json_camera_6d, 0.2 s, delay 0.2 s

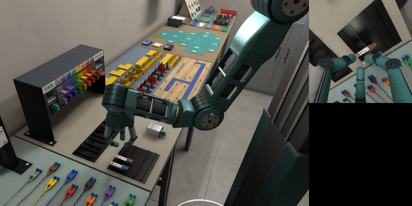R -114 133 820, -5 81 58, 0 58 -81, 22, tips 0 -20 153, 16 9 152, -17 10 152. Base. Camera 684, 7 -81 -58
{"arm": {"position": [-0.114, 0.133, 0.820], "rotation": [0.999, 0.036, 0.027, 0.001, 0.580, -0.815], "gripper": 0.022, "thumb": [0.000, -0.020, 0.153], "index": [0.016, 0.009, 0.152], "middle": [-0.017, 0.010, 0.152]}, "base": [0.000, 0.000, 0.000]}

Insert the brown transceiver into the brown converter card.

{"arm": {"position": [-0.105, 0.152, 0.810], "rotation": [1.000, -0.012, 0.022, 0.025, 0.558, -0.830], "gripper": 0.023, "thumb": [0.000, -0.019, 0.153], "index": [0.016, 0.009, 0.152], "middle": [-0.017, 0.010, 0.153]}, "base": [0.000, 0.000, 0.000]}
